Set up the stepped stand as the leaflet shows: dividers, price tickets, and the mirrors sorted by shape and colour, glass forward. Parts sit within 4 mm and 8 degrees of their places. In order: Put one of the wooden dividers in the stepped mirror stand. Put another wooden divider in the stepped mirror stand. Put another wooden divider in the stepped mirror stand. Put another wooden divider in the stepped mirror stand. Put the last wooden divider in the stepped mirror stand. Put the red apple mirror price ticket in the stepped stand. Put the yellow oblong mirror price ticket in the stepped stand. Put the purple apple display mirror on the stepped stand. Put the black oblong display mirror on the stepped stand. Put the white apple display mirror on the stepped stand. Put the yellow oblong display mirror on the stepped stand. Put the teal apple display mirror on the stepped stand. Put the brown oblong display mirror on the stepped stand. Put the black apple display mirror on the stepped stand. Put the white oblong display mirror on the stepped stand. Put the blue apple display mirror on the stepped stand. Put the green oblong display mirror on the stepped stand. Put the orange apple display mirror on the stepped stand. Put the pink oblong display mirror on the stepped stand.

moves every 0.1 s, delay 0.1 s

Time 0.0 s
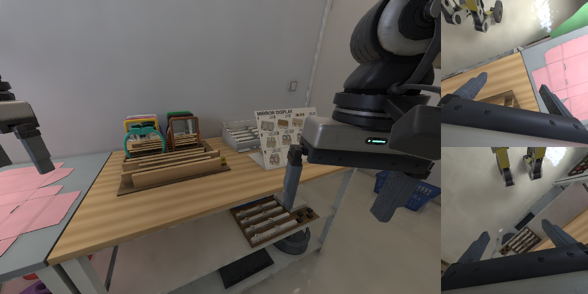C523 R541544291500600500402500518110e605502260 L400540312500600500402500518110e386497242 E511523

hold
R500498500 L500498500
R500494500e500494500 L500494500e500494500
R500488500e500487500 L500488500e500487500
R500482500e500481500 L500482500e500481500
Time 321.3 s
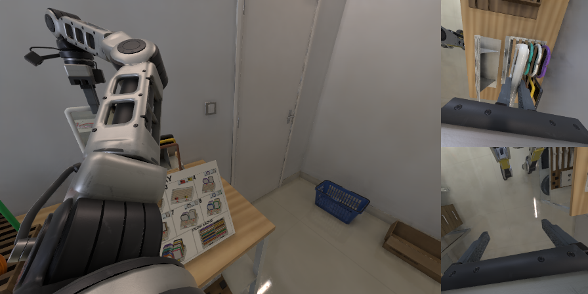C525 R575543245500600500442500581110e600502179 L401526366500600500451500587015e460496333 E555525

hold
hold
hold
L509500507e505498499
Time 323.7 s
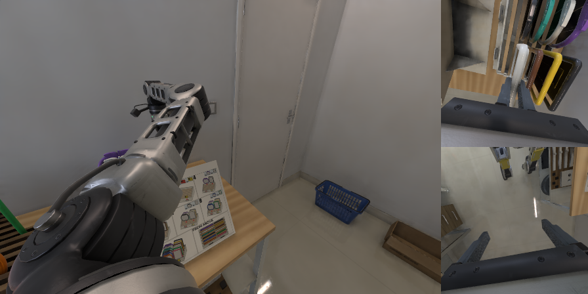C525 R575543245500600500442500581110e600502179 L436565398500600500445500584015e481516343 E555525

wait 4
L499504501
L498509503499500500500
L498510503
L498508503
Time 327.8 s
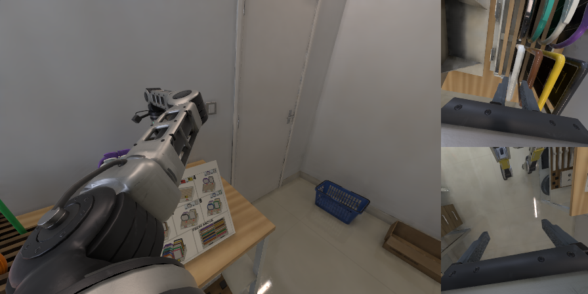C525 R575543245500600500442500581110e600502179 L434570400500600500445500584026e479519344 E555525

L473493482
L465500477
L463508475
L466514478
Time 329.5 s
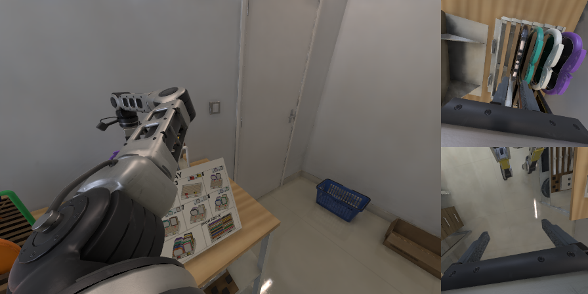C525 R575543245500600500442500581110e602502180 L412574385500600500445500584026e472518345 E555525

B450500498
B445500498
B440500498
B436500498
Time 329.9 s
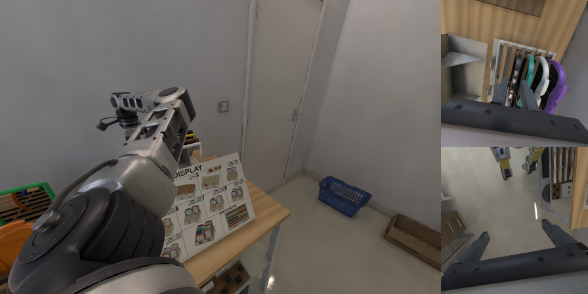C525 R575543245500600500442500581110e603502181 L412574385500600500445500584026e473518346 E555525

B432500498
B430500498
B428500498
B428500498
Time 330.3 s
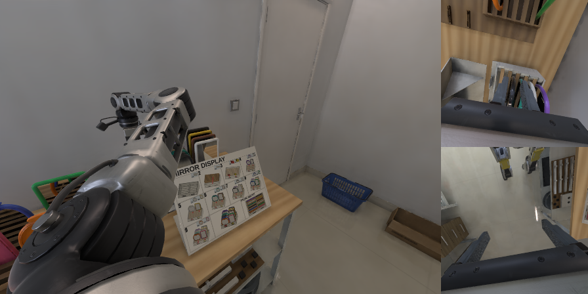C525 R575543245500600500442500581110e603502181 L412574385500600500445500584026e474518346 E555525

B428501498
B429501498
B430500498
B433500498
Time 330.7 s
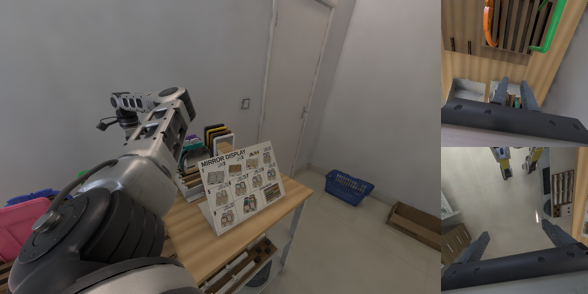C525 R575543245500600500442500581110e603502181 L412574385500600500445500584026e474518346 E555525

B437500498
B441500498
B446500498
B452500499
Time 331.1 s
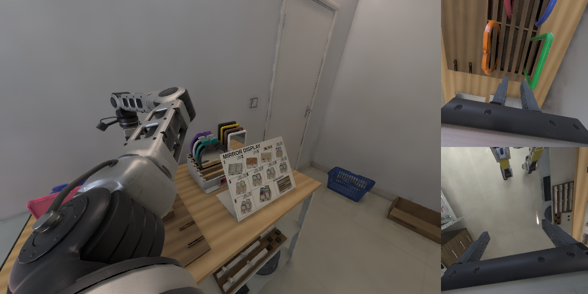C525 R575543245500600500442500581110e603502181 L412574385500600500445500584026e473518346 E555525

B458500499
B465500499
B472500499
B479500499
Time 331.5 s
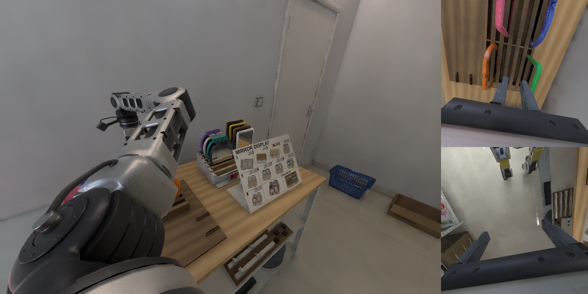C525 R575543245500600500442500581110e602502180 L412574385500600500445500584026e473518345 E555525

B487500500
hold
hold
hold
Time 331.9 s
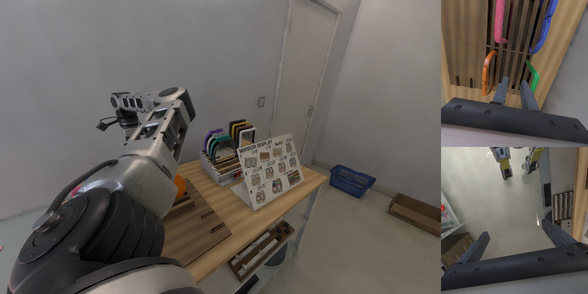C525 R575543245500600500442500581110e600502179 L412574385500600500445500584026e471518344 E555525

hold
hold
hold
hold
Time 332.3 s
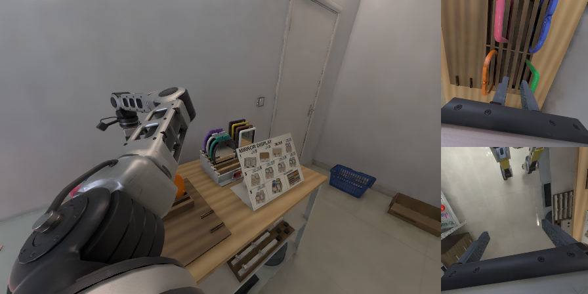C525 R575543245500600500442500581110e600502179 L412574385500600500445500584026e471518344 E555525

L490501497
L477501494
L463502490500499500500
L454503488500498500500
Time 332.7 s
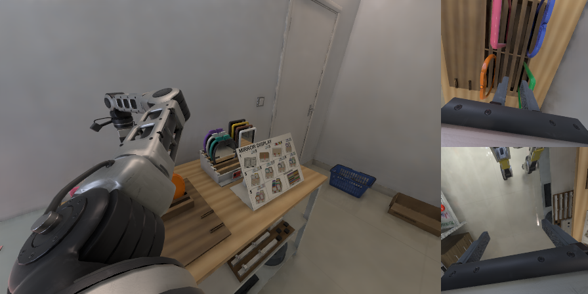C525 R575543245500600500442500581110e600502179 L405574383500600500445500584026e467518344 E555525

L450504487500498500500
L450503487500498500496
L455503488501498500500
L463503490
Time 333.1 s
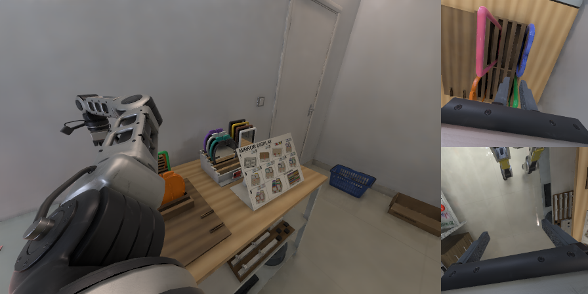C525 R575543245500600500442500581110e600502179 L385576377500600499442501582022e449522342 E555525

L473502493
L482501495
L491500498
hold
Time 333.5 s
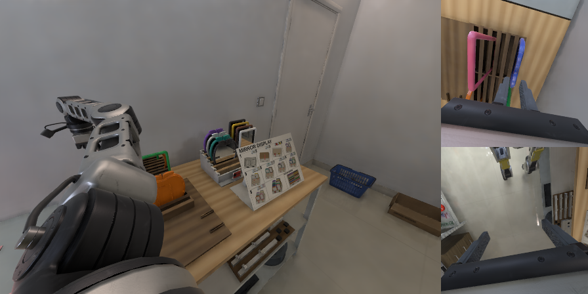C525 R575543245500600500442500581110e600502179 L374577374500600500442500581022e436526337 E555525

hold
L500500500
hold
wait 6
L499509503
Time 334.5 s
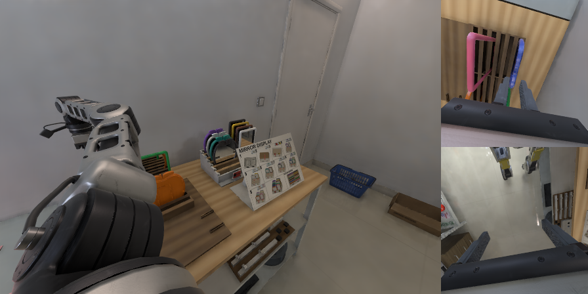C525 R575543245500600500442500581110e600502179 L374577374500600500442500581022e436526337 E555525

L499518505
L498524503499500500500
L499525501
L500526500
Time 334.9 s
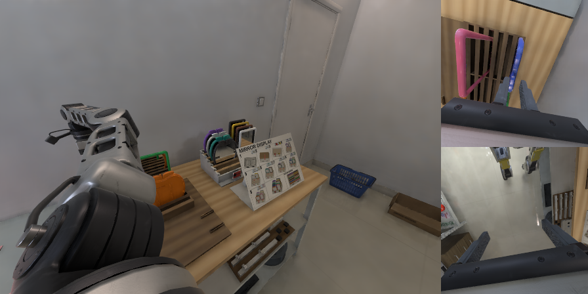C525 R575543245500600500442500581110e600502179 L373584376500600499442501581022e434529337 E555525

L501526500
L500526500
L500525500
L500521500
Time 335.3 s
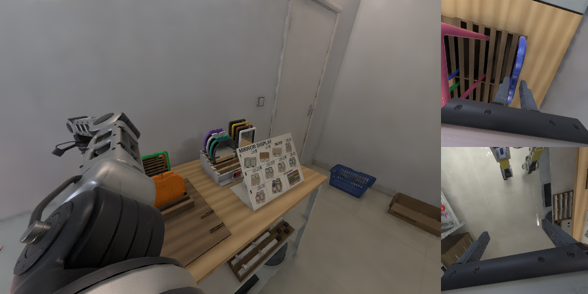C525 R575543245500600500442500581110e600502179 L373596376500600499442501581022e434532337 E555525

L500515500
L500507500
L500502500
hold
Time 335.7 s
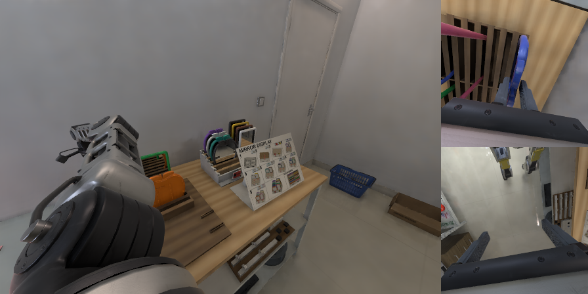C525 R575543245500600500442500581110e600502179 L374601376500600500442500581022e433534336 E555525

L500500500500500500478
hold
hold
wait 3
L500490500
